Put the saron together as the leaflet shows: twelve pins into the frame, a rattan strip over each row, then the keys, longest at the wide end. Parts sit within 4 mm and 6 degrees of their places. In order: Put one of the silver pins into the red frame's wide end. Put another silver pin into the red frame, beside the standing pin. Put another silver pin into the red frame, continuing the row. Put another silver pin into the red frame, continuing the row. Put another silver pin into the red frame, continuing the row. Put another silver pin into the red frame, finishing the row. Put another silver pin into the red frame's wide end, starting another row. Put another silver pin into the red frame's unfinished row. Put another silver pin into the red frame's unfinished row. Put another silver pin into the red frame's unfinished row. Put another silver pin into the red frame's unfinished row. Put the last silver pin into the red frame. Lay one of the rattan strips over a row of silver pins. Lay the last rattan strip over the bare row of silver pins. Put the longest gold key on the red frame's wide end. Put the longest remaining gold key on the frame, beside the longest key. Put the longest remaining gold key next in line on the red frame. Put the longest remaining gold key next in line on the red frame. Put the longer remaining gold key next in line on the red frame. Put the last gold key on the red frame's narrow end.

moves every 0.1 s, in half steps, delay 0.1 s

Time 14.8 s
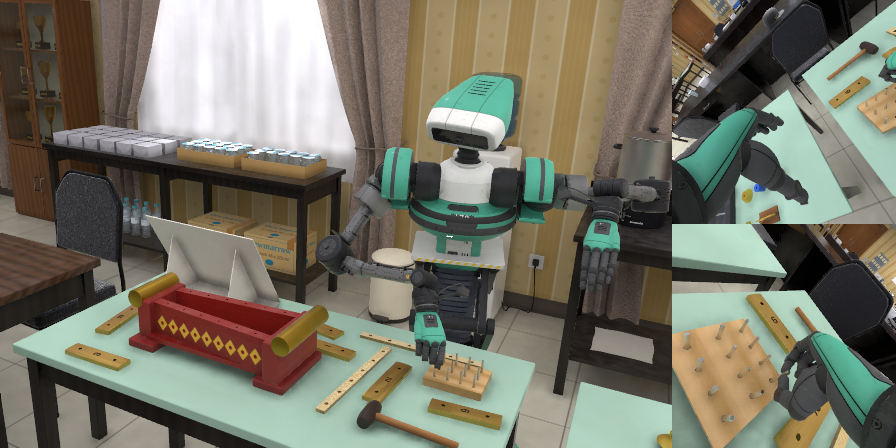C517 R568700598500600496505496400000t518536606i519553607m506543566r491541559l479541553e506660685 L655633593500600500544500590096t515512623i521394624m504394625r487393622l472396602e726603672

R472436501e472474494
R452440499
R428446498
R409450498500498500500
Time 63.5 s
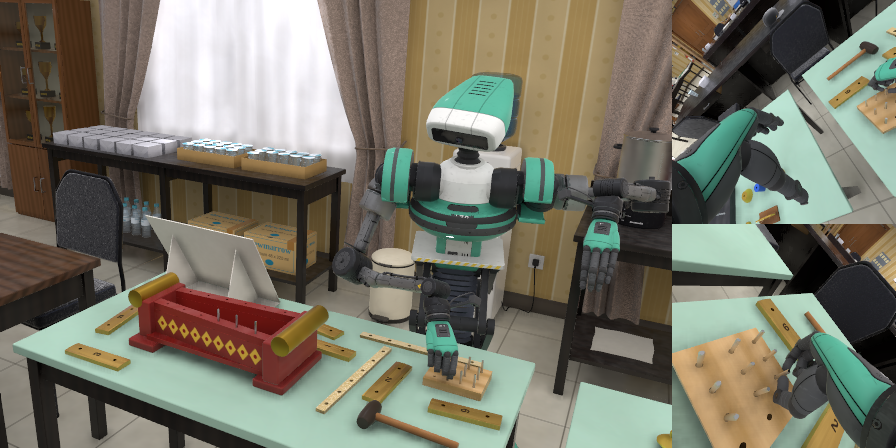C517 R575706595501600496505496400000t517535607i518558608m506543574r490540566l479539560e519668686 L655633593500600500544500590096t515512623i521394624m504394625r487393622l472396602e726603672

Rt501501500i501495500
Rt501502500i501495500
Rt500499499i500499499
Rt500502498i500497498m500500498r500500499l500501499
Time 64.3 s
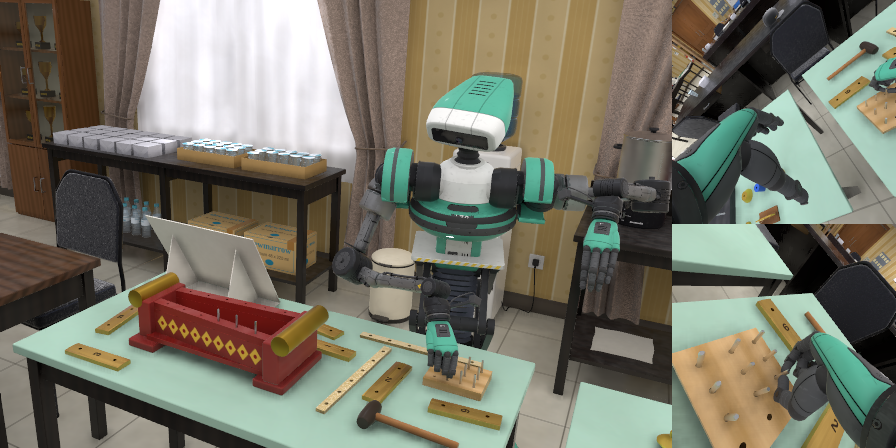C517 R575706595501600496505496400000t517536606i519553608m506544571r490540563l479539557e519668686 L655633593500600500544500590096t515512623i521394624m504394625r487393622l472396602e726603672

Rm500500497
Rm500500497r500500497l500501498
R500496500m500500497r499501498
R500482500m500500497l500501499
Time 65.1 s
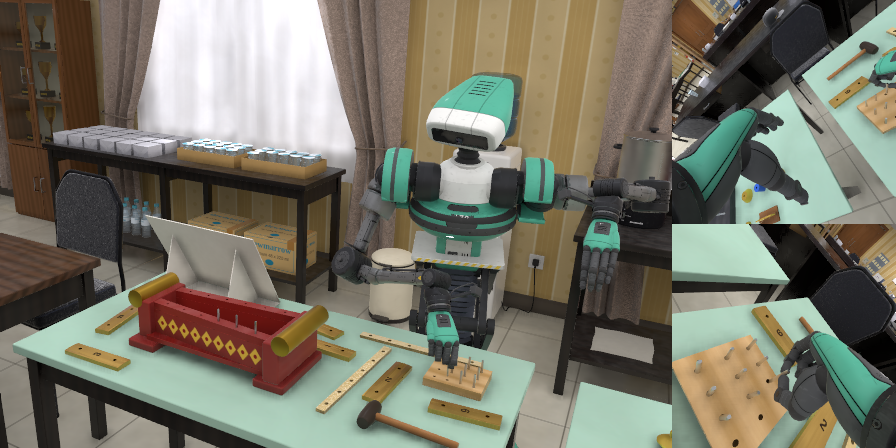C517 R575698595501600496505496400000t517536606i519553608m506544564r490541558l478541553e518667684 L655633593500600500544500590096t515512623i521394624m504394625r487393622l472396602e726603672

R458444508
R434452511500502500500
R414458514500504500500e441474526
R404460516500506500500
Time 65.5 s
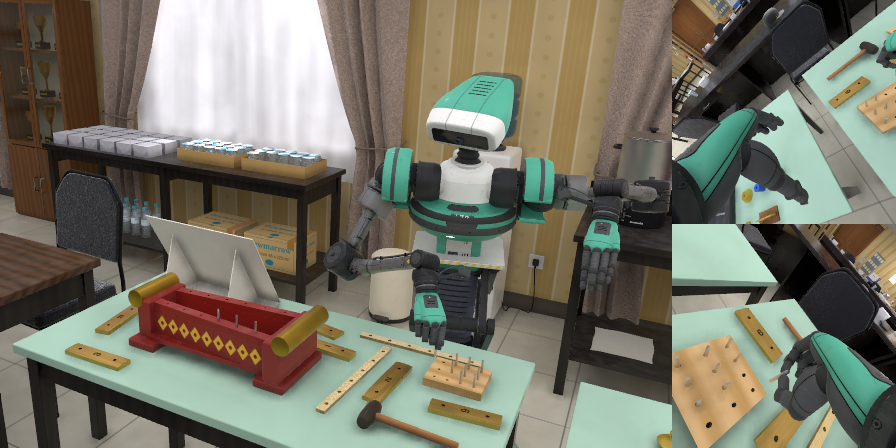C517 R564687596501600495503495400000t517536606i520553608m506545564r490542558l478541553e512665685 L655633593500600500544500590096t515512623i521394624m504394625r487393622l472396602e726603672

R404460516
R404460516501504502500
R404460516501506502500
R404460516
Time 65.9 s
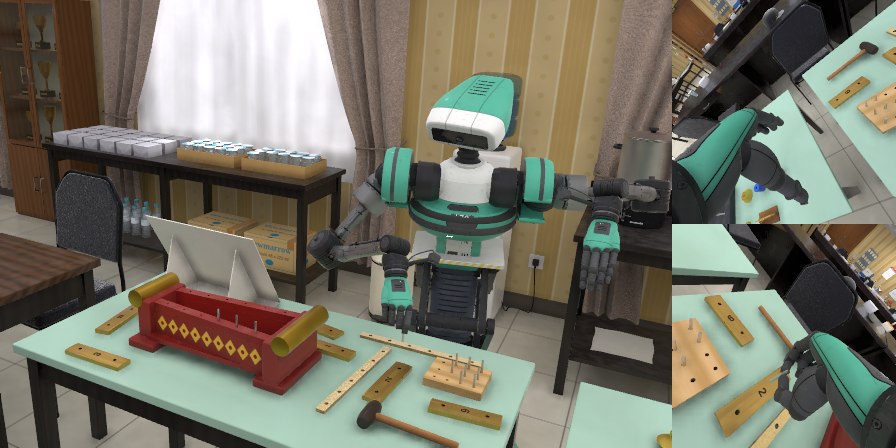C517 R544678600500600495500495400000t517536606i520553608m506545564r490542558l478541553e499658693 L655633593500600500544500590096t515512623i521394624m504394625r487393622l472396602e726603672

R404460516502504499500
R403458514500506500500
R404460516501506502500
R404460516501504502500
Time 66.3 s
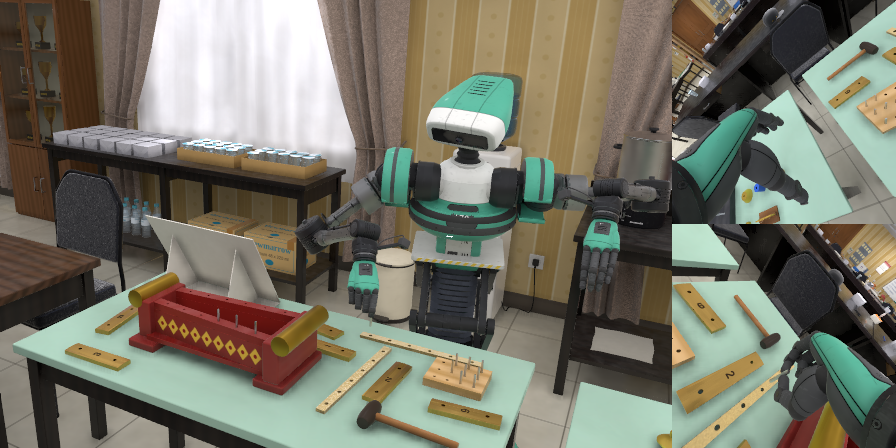C517 R523669603500600495496495400000t517536606i520553608m506545564r490542558l478541553e489650701 L655633593500600500544500590096t515512623i521394624m504394625r487393622l472396602e726603672

R403462514502504499500
R401466515500506500500
R399470516501506502500
R399474516501504502500
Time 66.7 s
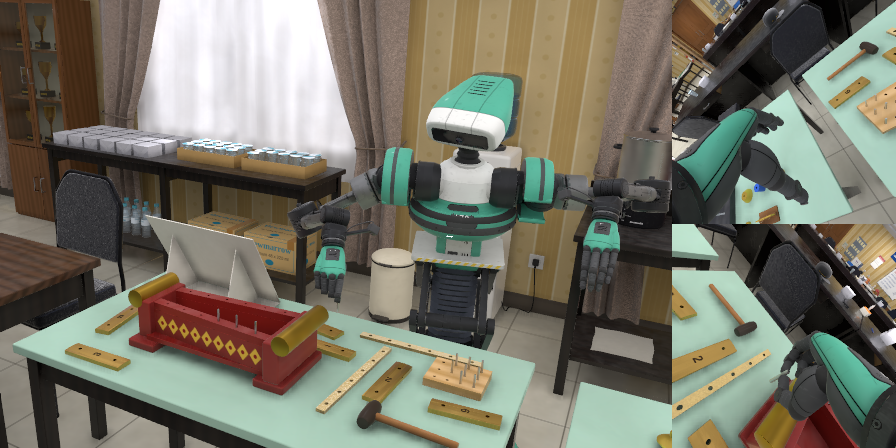C517 R502661607500600495492495400000t517536606i520553608m506545564r490542558l478541553e482641710 L655633593500600500544500590096t515512623i521394624m504394625r487393622l472396602e726603672

R396480516500504500500
R395488517500506500500
R395492517501506502500
R395496517501506502500
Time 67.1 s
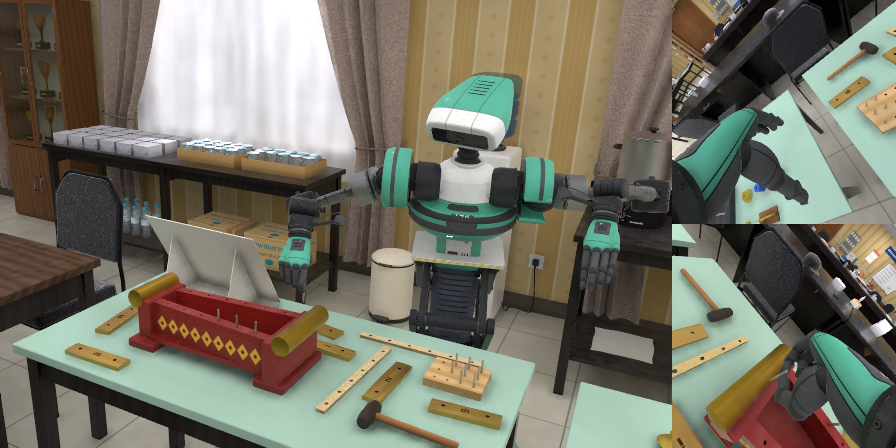C517 R480657610500600495489495401000t517536606i520553608m506545564r490542558l478541553e479634717 L655633593500600500544500590096t515512623i521394624m504394625r487393622l472396602e726603672

R395498517500506500500
R396502516t501504499r500501499
R396502516501504502500
R395500517501506502500
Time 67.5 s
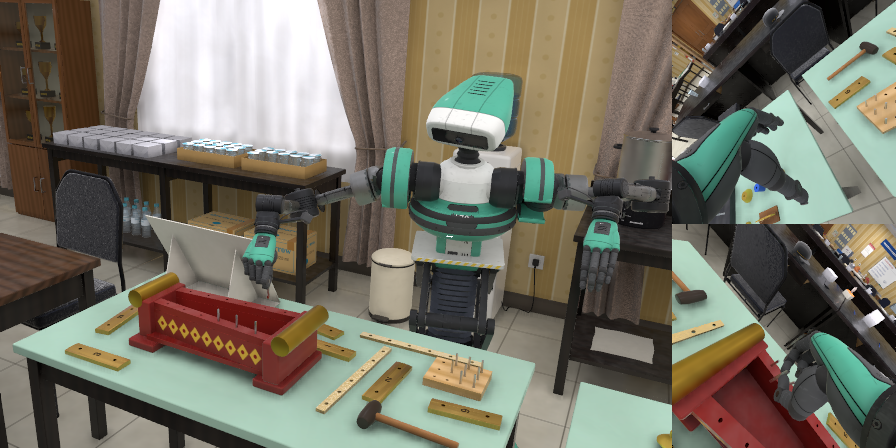C517 R457657614500600495486495401000t517537606i519553608m506545564r490542558l478541553e478632719 L655633593500600500544500590096t515512623i521394624m504394625r487393622l472396602e726603672

R396502516501506502500
R395506514499506503500
R395508514
R398510515500504500500
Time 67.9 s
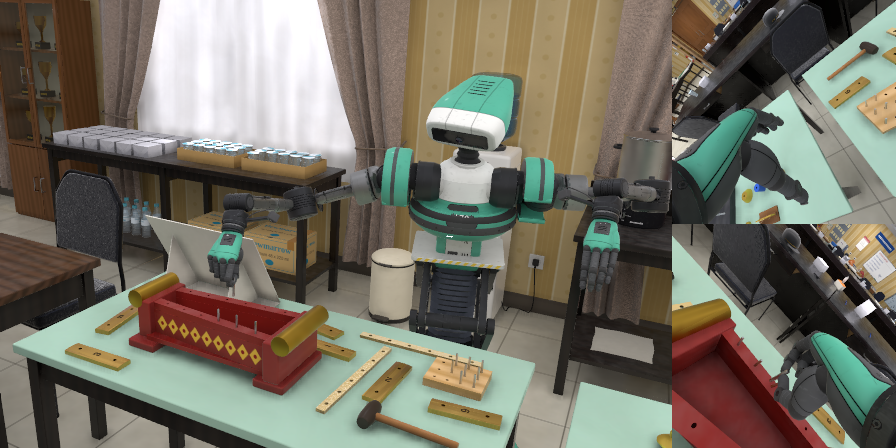C517 R435658617499600495482495402000t518537606i519553608m506545564r490542557l478541553e477630715 L655633593500600500544500590096t515512623i521394624m504394625r487393622l472396602e726603672

R403512514500506500500
R421520510
R444526505499504503500
R469532503
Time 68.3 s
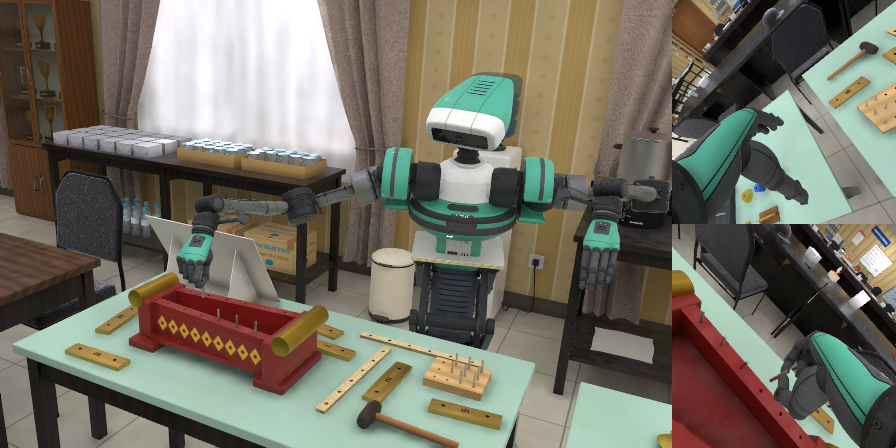C517 R416661620501600495479495402000t518537606i519553608m506545564r490542557l478541553e478628705 L655633593500600500544500590096t515512623i521394624m504394625r487393622l472396602e726603672

R487532501
R498520501
R500508500501500502500
hold
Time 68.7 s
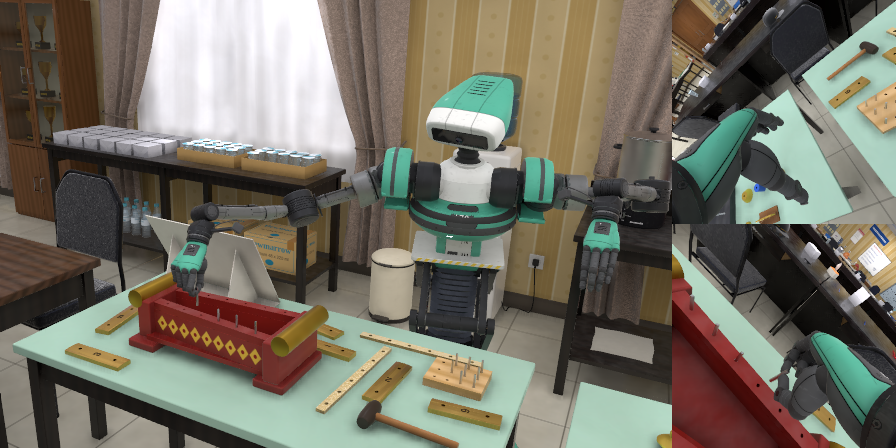C517 R414667621499600495478495402000t518537606i519553608m506545564r490542557l478541553e478629702 L655633593500600500544500590096t515512623i521394624m504394625r487393622l472396602e726603672

hold
R502500499
R504502502
R507506503
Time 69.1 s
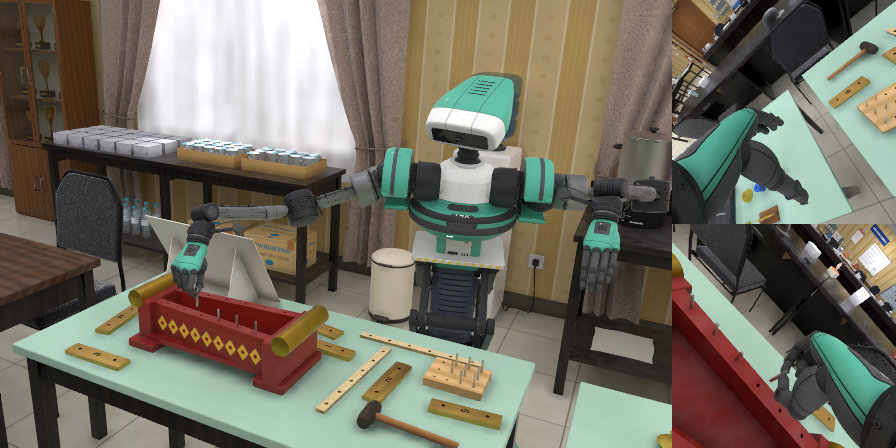C517 R414667621499600496478496402000t518537606i519553608m506545564r490542557l478541553e478629702 L655633593500600500544500590096t515512623i521394624m504394625r487393622l472396602e726603672

R507508503497500499500
R505510504
R505508504
R505508504
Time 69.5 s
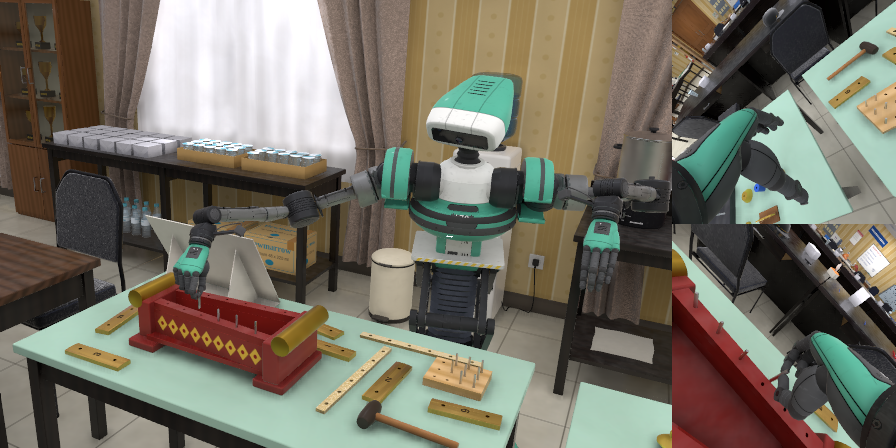C517 R415669621499600494478494403000t518537606i519553608m506545564r490542557l478541553e478631704 L655633593500600500544500590096t515512623i521394624m504394625r487393622l472396602e726603672

R505508504
R505508504
R504508502497500499500
R504510502
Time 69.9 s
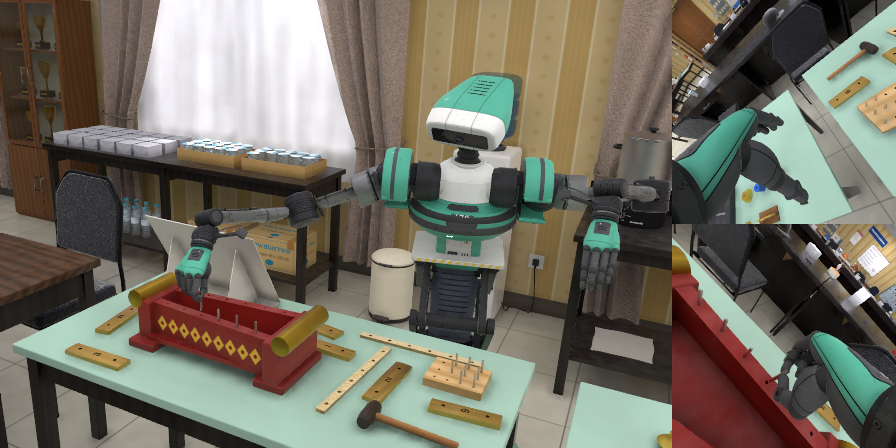C517 R416671622499600494478494403000t518537606i519553608m506545564r490542557l478541553e479632706 L655633593500600500544500590096t515512623i521394624m504394625r487393622l472396602e726603672

R503510501
R501508502
R500506500
R499506498
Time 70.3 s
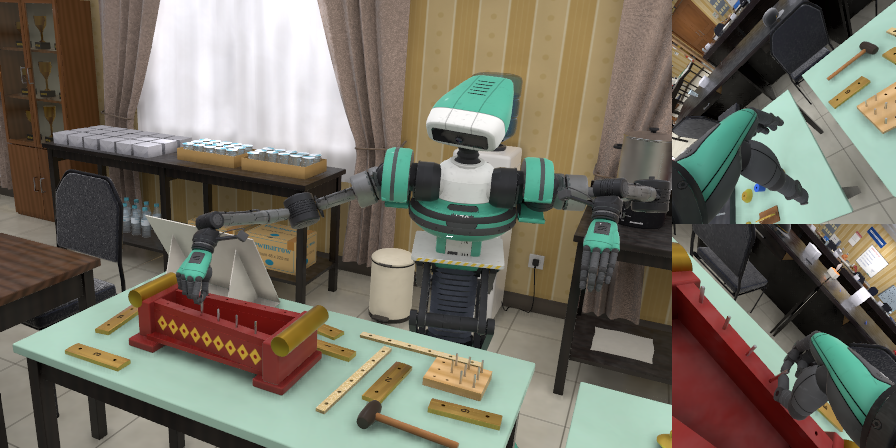C517 R416673622499600493478493403000t518537606i519553608m506545564r490542557l478541553e479633707 L655633593500600500544500590096t515512623i521394624m504394625r487393622l472396602e726603672

R498506497
R496504498
R497504499
R500504500
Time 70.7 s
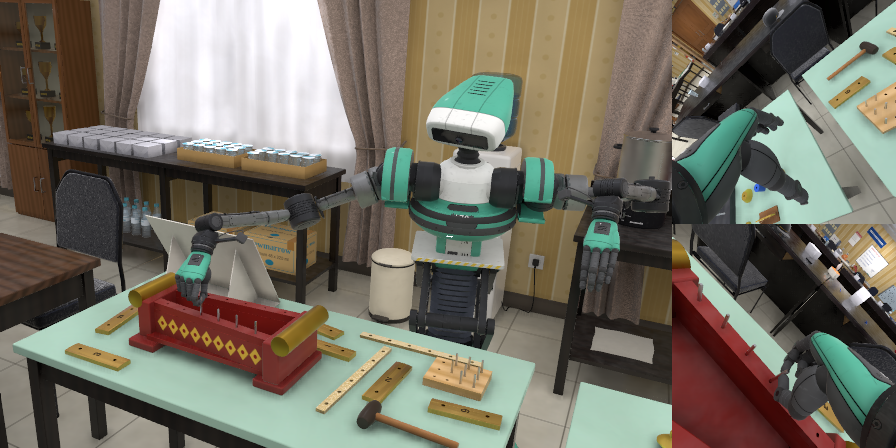C517 R415674622499600493478493403000t518537606i519553608m506545564r490542557l478541553e479633706 L655633593500600500544500590096t515512623i521394624m504394625r487393622l472396602e726603672

R500506500
R500506500
R500508500
R501510502
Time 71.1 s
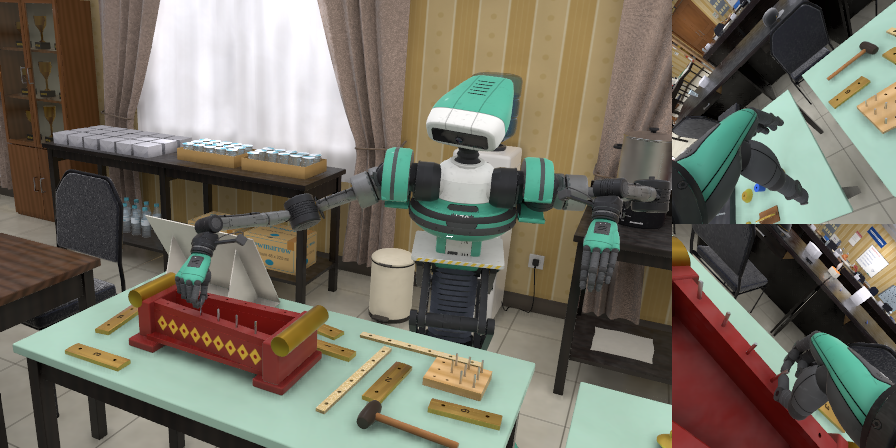C517 R415675622499600493478493403000t518537606i519553608m506545564r490542557l478541553e479633706 L655633593500600500544500590096t515512623i521394624m504394625r487393622l472396602e726603672

R501510502
R500510500
R500508500
R500508500
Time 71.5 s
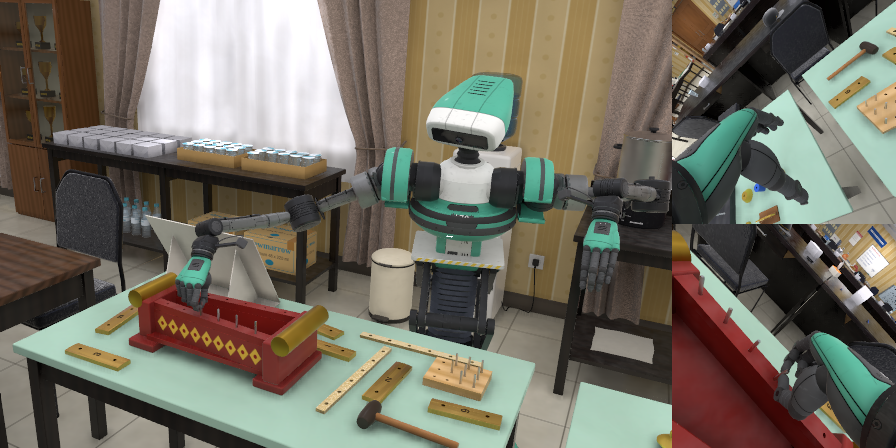C517 R416678622499600493478493403000t518537606i519553608m506545564r490542557l478541553e480634706 L655633593500600500544500590096t515512623i521394624m504394625r487393622l472396602e726603672

hold
R500504500
hold
hold
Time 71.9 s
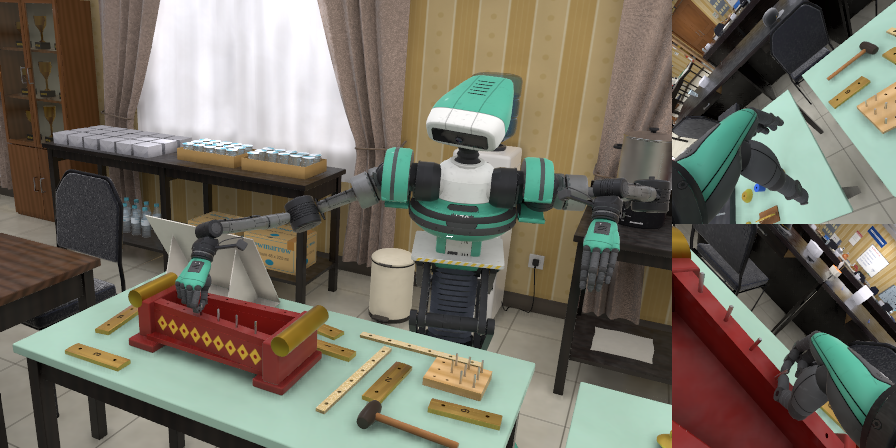C517 R416679622499600493478493403000t518537606i519553608m506545564r490542557l478541553e480635705 L655633593500600500544500590096t515512623i521394624m504394625r487393622l472396602e726603672

hold
Rt501502499i500498499
R500500500500498500500t501500500i500499500
Rt500499500i500501500
R500496500500500500500t500498500i500502500
R501482502t500498500i500503500
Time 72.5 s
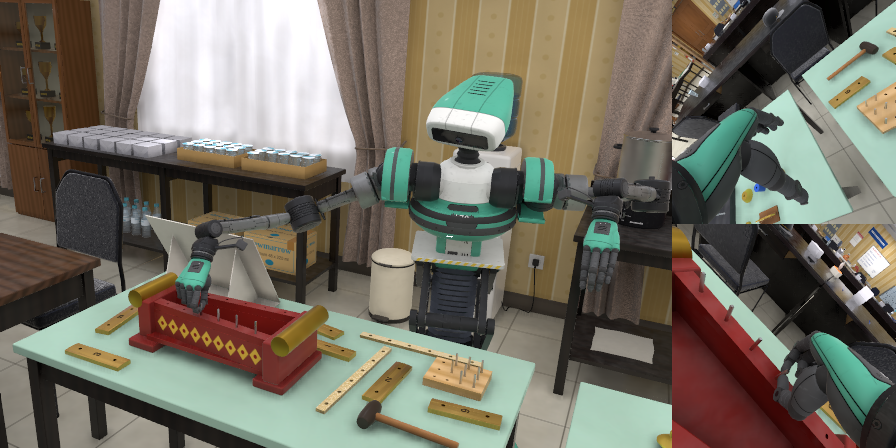C517 R416679622499600493479493402000t518536606i519554608m506545564r490542557l478541553e480635705 L655633593500600500544500590096t515512623i521394624m504394625r487393622l472396602e726603672

R506466501t500497500i500503500
R523458499t500495500i499507500m500499504r500498502l500499502
R547462496500498500500t500497500m500499507r500498504l500499504
R576476493m500499507r500497504e495494555
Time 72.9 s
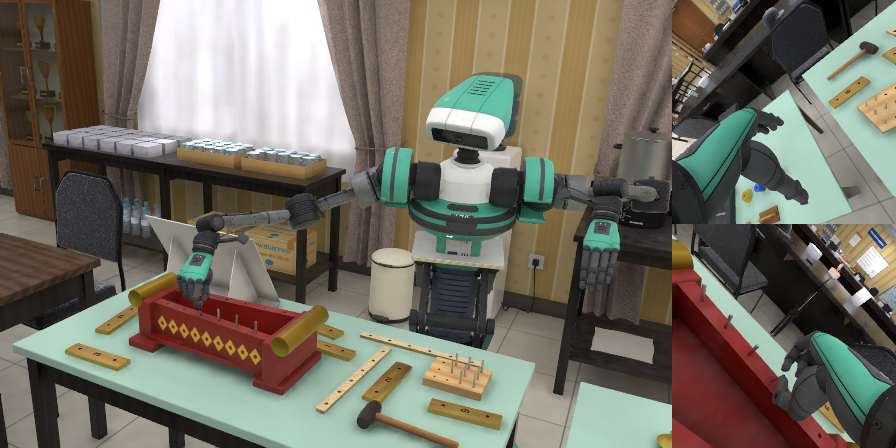C517 R418673622499600493479493402004t518533606i519558608m506544565r490542558l478541553e479633708 L655633593500600500544500590096t515512623i521394624m504394625r487393622l472396602e726603672

R596492491502496499500m500500506r500500505l500500503
R608500491501494497500r500500504
R608500491499494498500l500500502
R607498489499494498500m500500501r500500502
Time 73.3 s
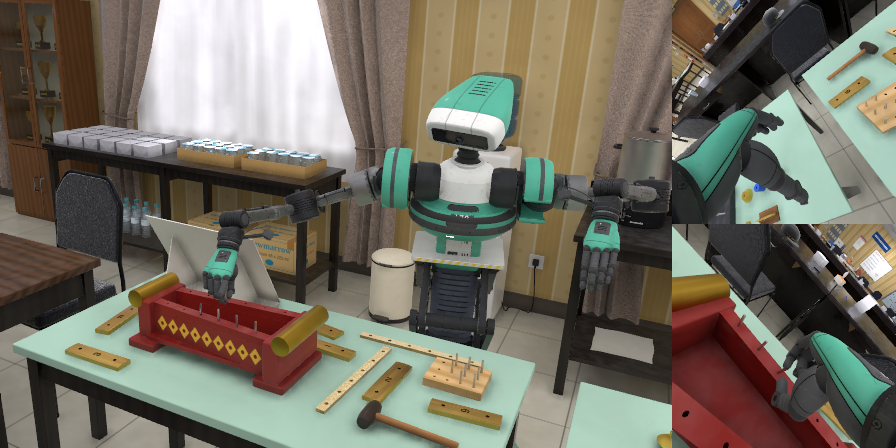C517 R436670620499600494482494402007t518531606i518562608m506543573r490540564l478540557e479633720 L655633593500600500544500590096t515512623i521394624m504394625r487393622l472396602e726603672

R607498489
R607498489502496499500r500500501l501500501
R607500489502494499500
R609498488501494497500l501499501
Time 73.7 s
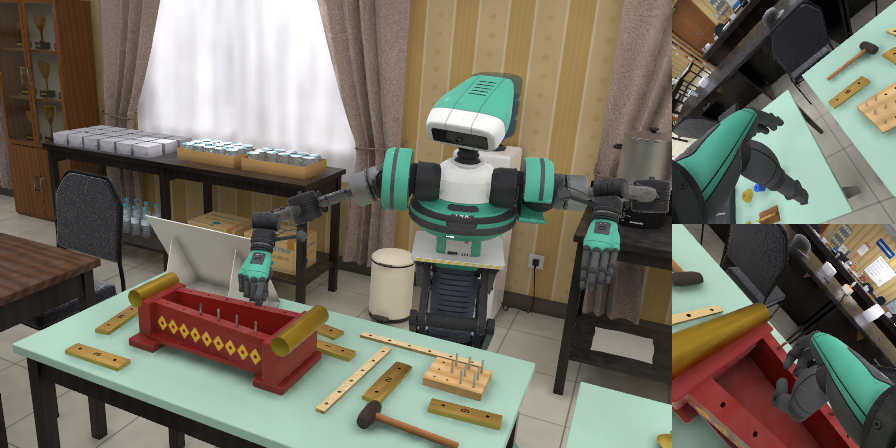C517 R459670617499600494485494401007t518531606i518562608m506543574r490540566l478540559e481636725 L655633593500600500544500590096t515512623i521394624m504394625r487393622l472396602e726603672

R609500488499494498500
R607502489500494500500
R607504489502494499500
R607506489502494499500
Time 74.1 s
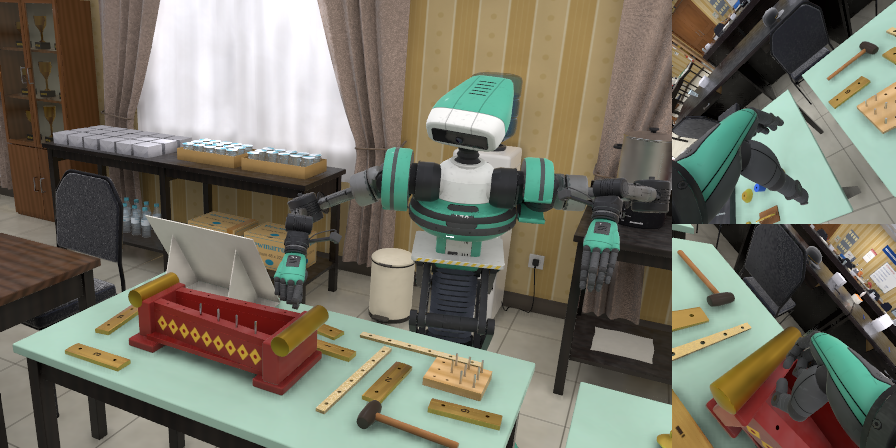C517 R482670614499600494489494401007t518531606i518562608m506543574r490540566l479539559e481637725 L655633593500600500544500590096t515512623i521394624m504394625r487393622l472396602e726603672

R607510489499494498500
R606514488499494498500
R606518488500494500500
R606522488500494500500
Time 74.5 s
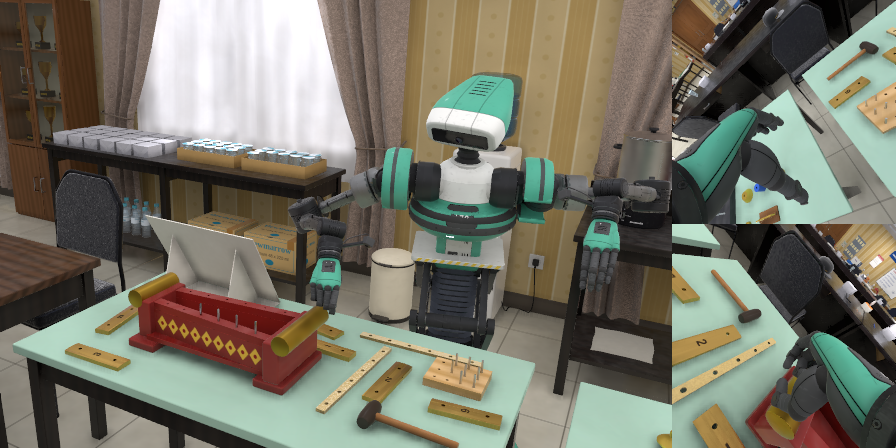C517 R505673612500600495493495400007t518531606i518562608m506543574r490540566l479539560e482641719 L655633593500600500544500590096t515512623i521394624m504394625r487393622l472396602e726603672

R604524489
R602526490499496498500
R602526490499494498500
R604526489500494500500
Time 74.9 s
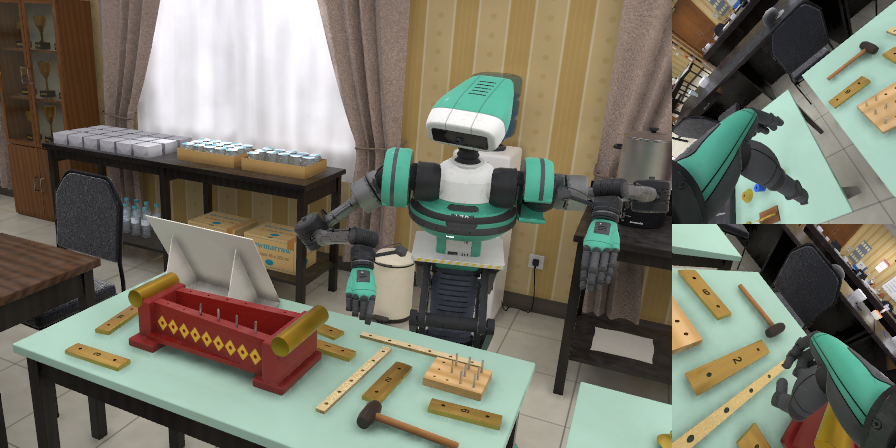C517 R527678609500600495496495400007t518531606i518562608m506543574r490540566l479539560e489652709 L655633593500600500544500590096t515512623i521394624m504394625r487393622l472396602e726603672

R604524489500494500500
R604524489500494500500
R602526490
R602526490500496500500
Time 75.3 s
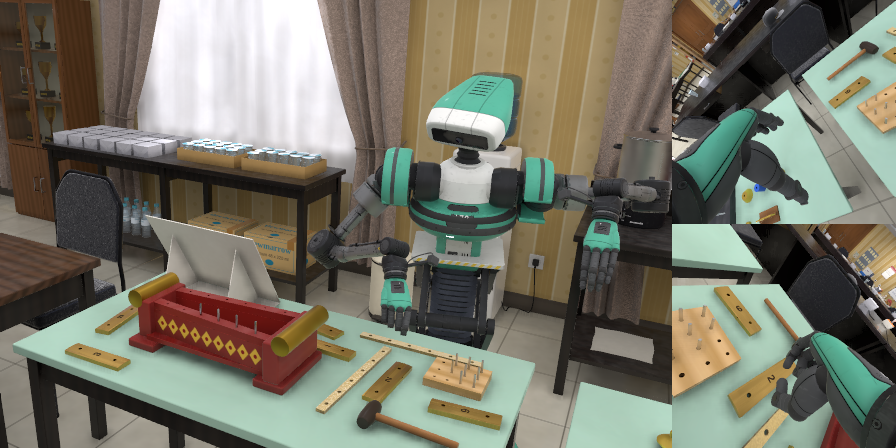C517 R550684607500600495501495400007t518531606i518562608m506543574r490540566l479539560e501662699 L655633593500600500544500590096t515512623i521394624m504394625r487393622l472396602e726603672

R601526488500494500500
R597526489499494498500
R585526492499496498500
R556528495
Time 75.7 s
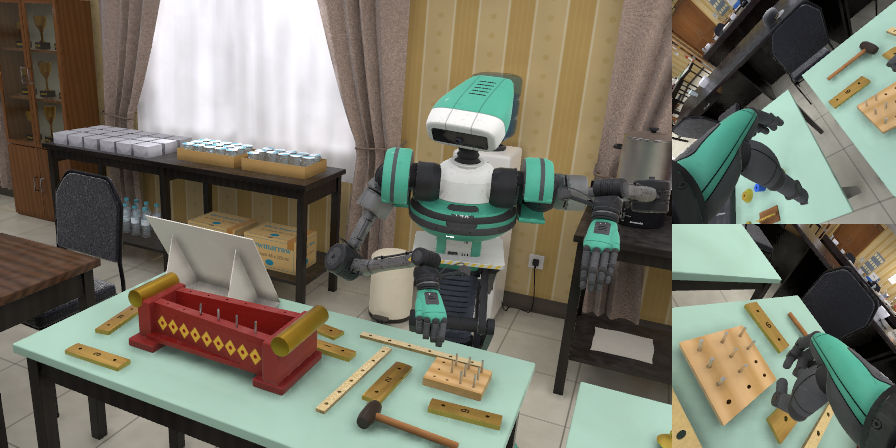C517 R571690604500600496504496400007t518531606i518562608m506543574r490540566l479539560e514668691 L655633593500600500544500590096t515512623i521394624m504394625r487393622l472396602e726603672

R527530497
R507520500
hold
hold
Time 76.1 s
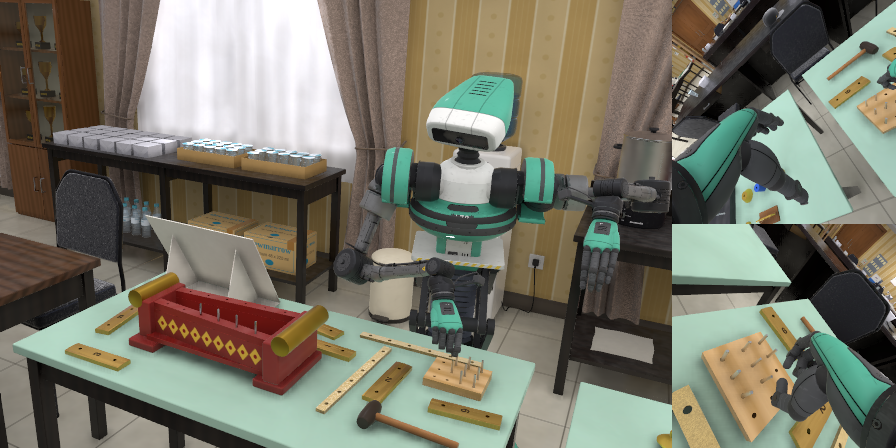C517 R579696604500600495505495400007t518531606i518562608m506543574r490540566l479539560e520670689 L655633593500600500544500590096t515512623i521394624m504394625r487393622l472396602e726603672

hold
R504514500
R508528497
R507534500
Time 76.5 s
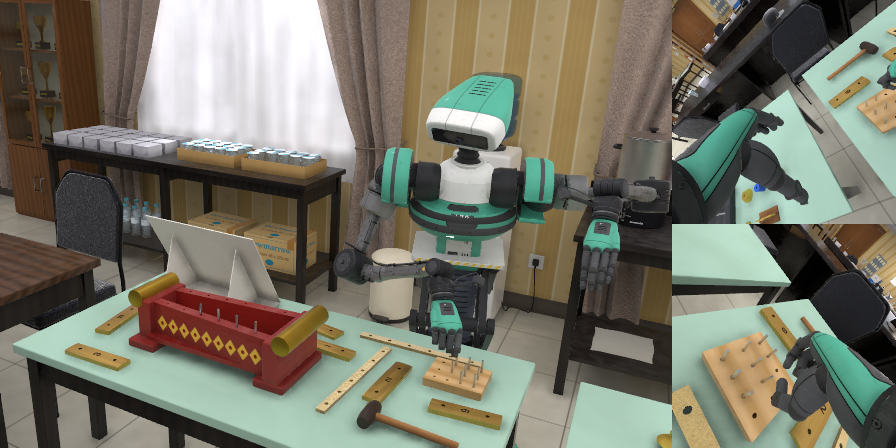C517 R579697604500600495505495400007t518531606i518562608m506543574r490540566l479539560e520670690 L655633593500600500544500590096t515512623i521394624m504394625r487393622l472396602e726603672

R504534500e498500504
R502532499500498500500e497500502
R500526500
R498516501
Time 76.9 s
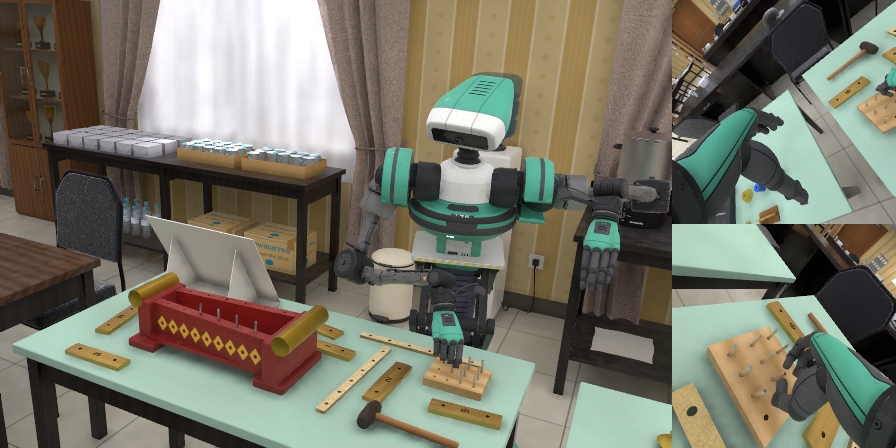C517 R580704603500600495506495400007t518531606i518562608m506543574r490540566l479539560e520671691 L655633593500600500544500590096t515512623i521394624m504394625r487393622l472396602e726603672

R500504500
hold
Rt500502500i500497500
Rt500505500i500495500
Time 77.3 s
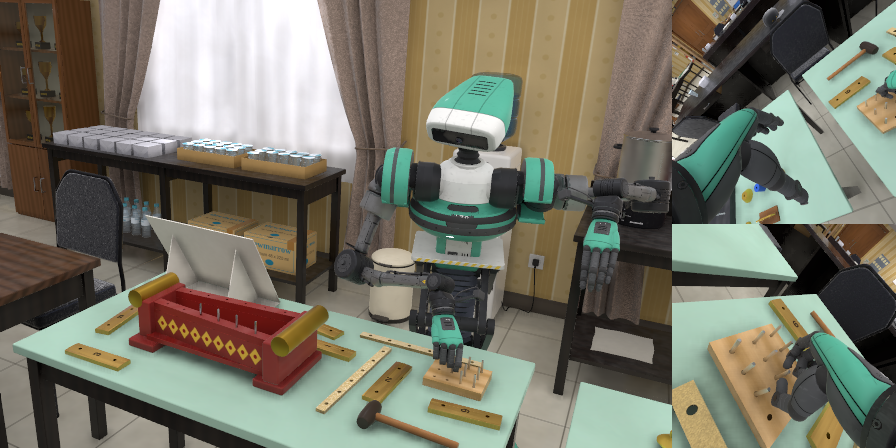C517 R580706604500600495506495400007t518531606i518562608m506543574r490540566l479539560e520671691 L655633593500600500544500590096t515512623i521394624m504394625r487393622l472396602e726603672

Ri500495500
Ri501495500
Rt500502500i501495500
Ri501495499
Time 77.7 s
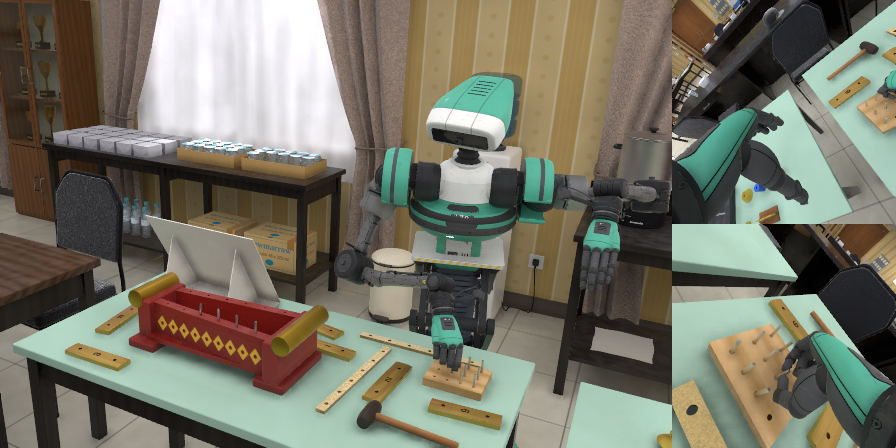C517 R580706603500600495506495400000t518536606i519556608m506543574r490540566l479539560e520671691 L655633593500600500544500590096t515512623i521394624m504394625r487393622l472396602e726603672

Rt500499500i500497499
Rt500500499
Rt500502498i500497498m500500497r500500497l500500497
hold
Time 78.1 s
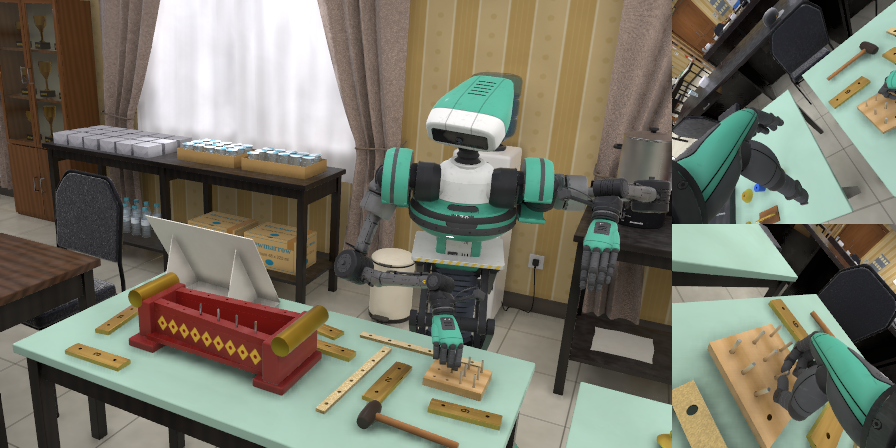C517 R580706603500600495506495400000t518535606i519554608m506543574r490540566l479539559e520671691 L655633593500600500544500590096t515512623i521394624m504394625r487393622l472396602e726603672

Rt501504498i501496498m500500497r500500497l501500497
Rm500500497r500500497l501501498
Rm500500497r500500497l501501498
R500496500m500500497r500500497l500500498
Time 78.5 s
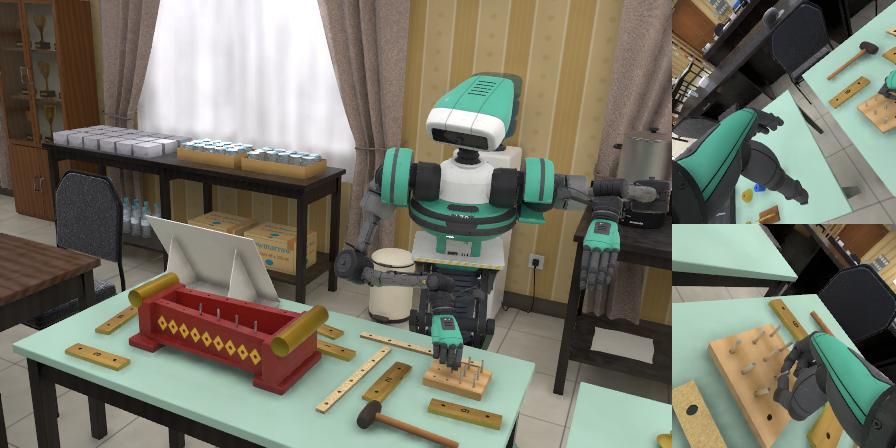C517 R580706603500600495506495400000t518536605i519553607m507544570r490540562l479540556e520671691 L655633593500600500544500590096t515512623i521394624m504394625r487393622l472396602e726603672

R500482500i500497499m500500497r500501497l500500498
R498464501
R497446502m500501497l500501498
R491438501500502500500
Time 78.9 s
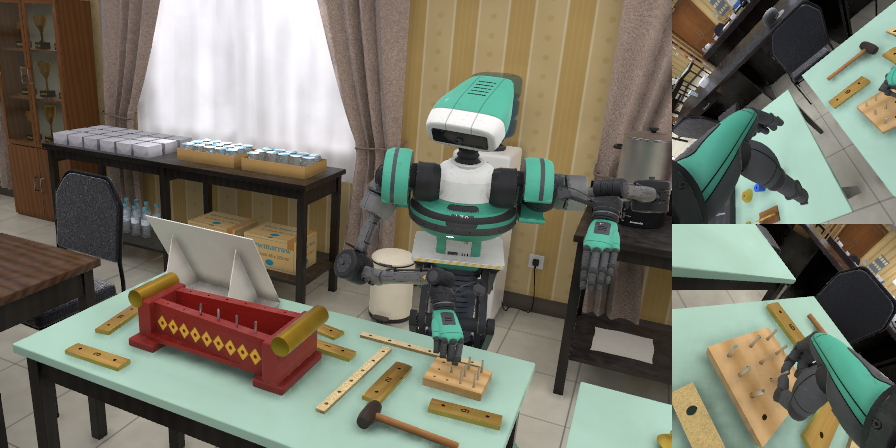C517 R580701604500600495506495400000t518536605i519553608m507544566r490541559l479540553e520671691 L655633593500600500544500590096t515512623i521394624m504394625r487393622l472396602e726603672

R474440504t500504499r499501499l500501499
R453446508501504502500
R426452511501508502500
R409458513500510500500e442476525
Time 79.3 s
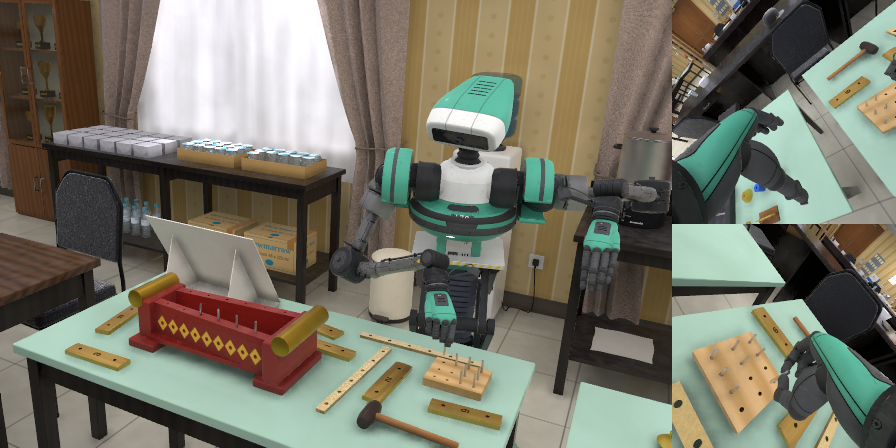C517 R573689605500600495503495400000t518536606i519553608m507545564r490541558l478541552e517669689 L655633593500600500544500590096t515512623i521394624m504394625r487393622l472396602e726603672

R400462513502508499500
R400464514502508499500
R400464513501510502500
R400462513501510502500
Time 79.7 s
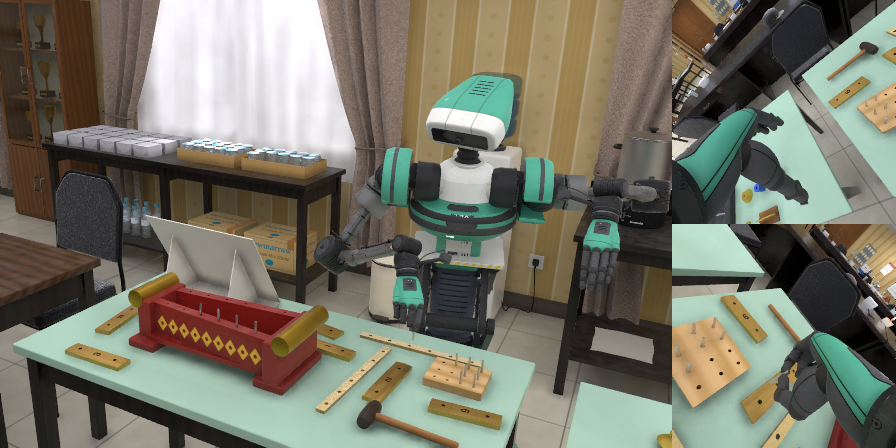C517 R552680607500600495497495400000t518536606i519553608m507545564r490541558l478541552e504664696 L655633593500600500544500590096t515512623i521394624m504394625r487393622l472396602e726603672

R400462513501510502500
R400462513500510500500
R400462513500508500500
R400462513501508502500
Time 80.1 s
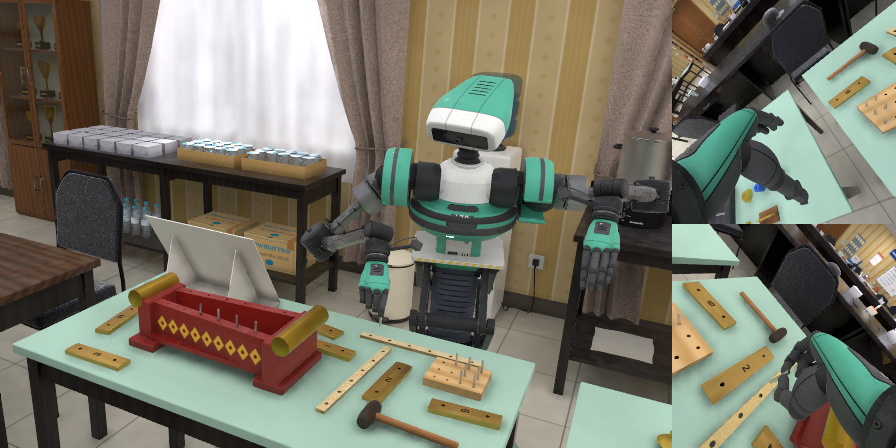C517 R530672610500600495489495401000t518536606i519553608m507545564r490541558l478541552e494656705 L655633593500600500544500590096t515512623i521394624m504394625r487393622l472396602e726603672

R398464515501510502500
R398464515502510499500
R398464515503510501500
R398466515501510502500
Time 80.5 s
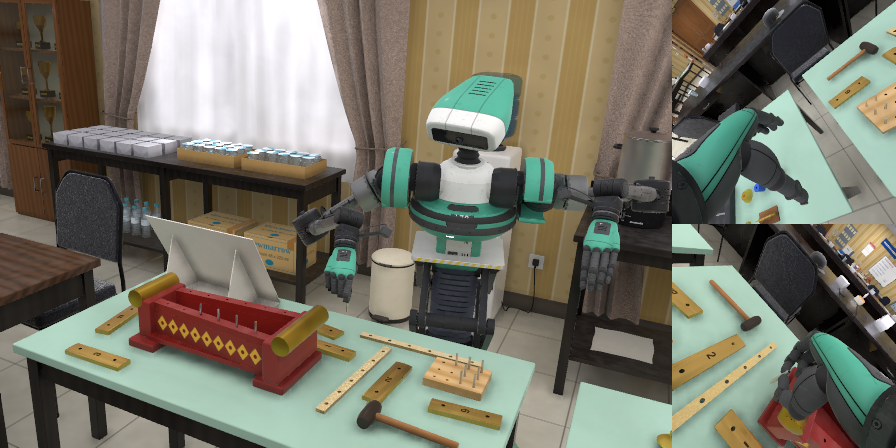C517 R509664614500600496483496402000t518536606i519553608m507545564r490541558l478541552e486647714 L655633593500600500544500590096t515512623i521394624m504394625r487393622l472396602e726603672

R398472515500510500500
R395478514500510500500
R393484513501510502500
R391488514501510502500
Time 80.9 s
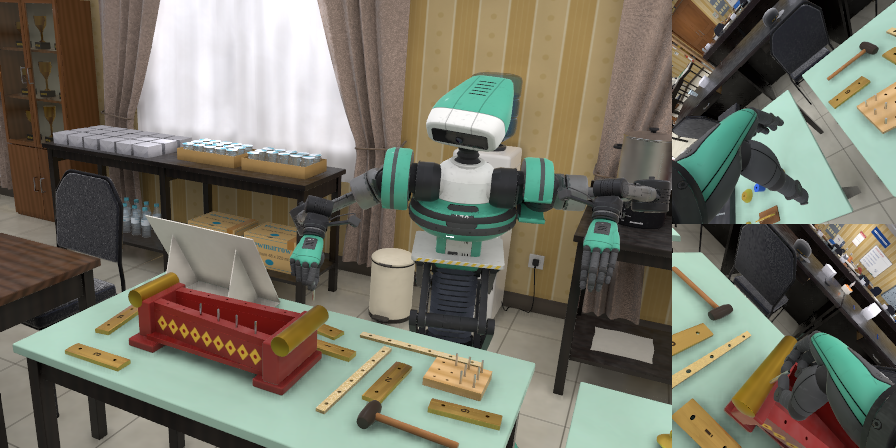C517 R486658617500600496476496403000t518536606i519553608m507545564r490541558l478541552e483642720 L655633593500600500544500590096t515512623i521394624m504394625r487393622l472396602e726603672

R392492516501510502500
R394498515501510502500
R394500515501510502500
R393500513499510503500
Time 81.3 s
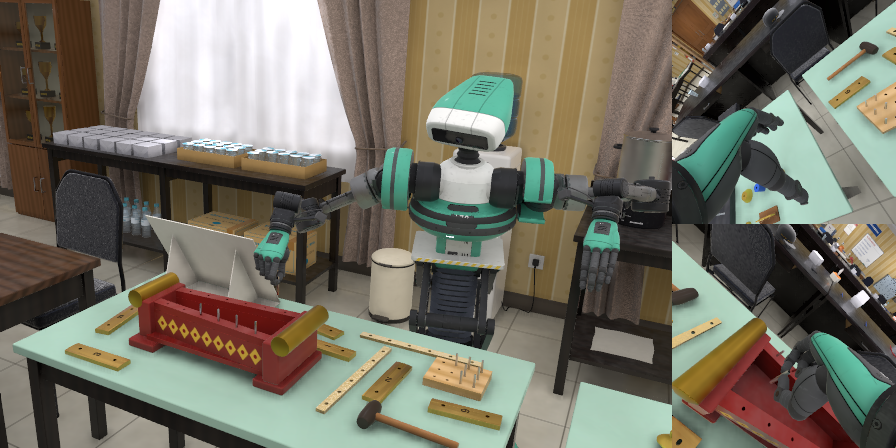C517 R463657620499600496469496405000t518536606i519553608m507545564r490541558l478541552e483641723 L655633593500600500544500590096t515512623i521394624m504394625r487393622l472396602e726603672

R393498513498510501500
R394500515500510500500
R394502515501510502500
R393504513499510503500
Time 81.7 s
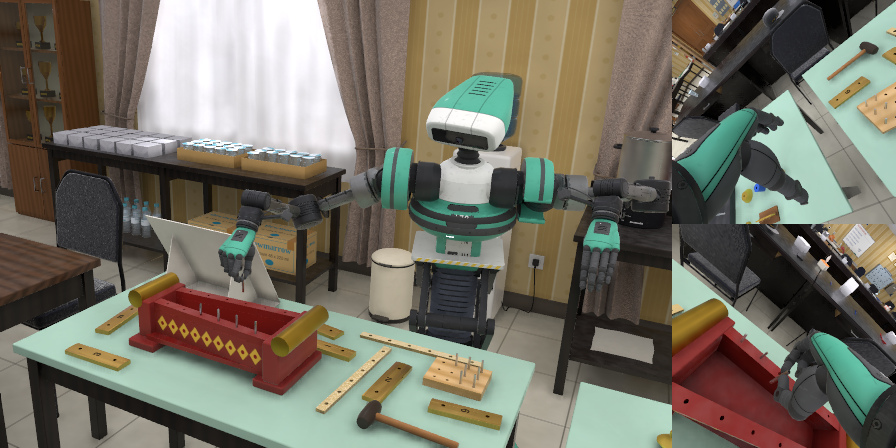C517 R440657623499600496462496407000t517536606i519553608m507545564r490541558l478541552e481638721 L655633593500600500544500590096t515512623i521394624m504394625r487393622l472396602e726603672

R393506513499510503500
R393508513501510502500
R394510512501510502500
R399512512499510503500
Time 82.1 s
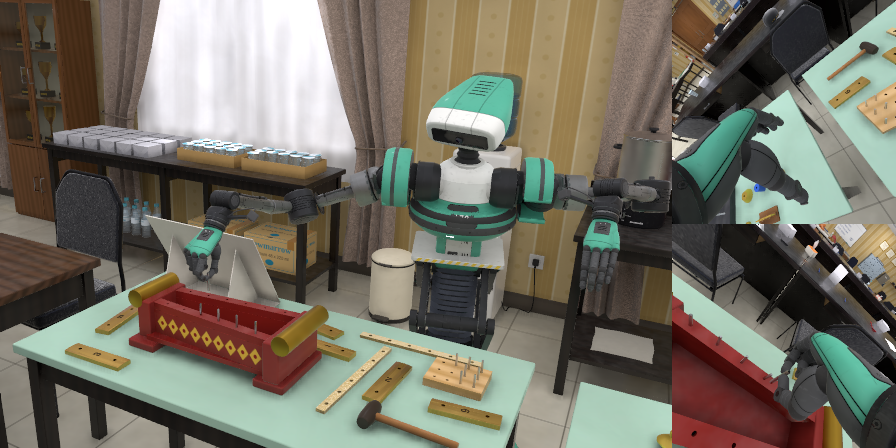C517 R417658627499600497456497410000t517536606i519553608m507545564r490541558l478541552e478632715 L655633593500600500544500590096t515512623i521394624m504394625r487393622l472396602e726603672

R417518507499508503500
R439524505
R466532502499502503500
R486532500
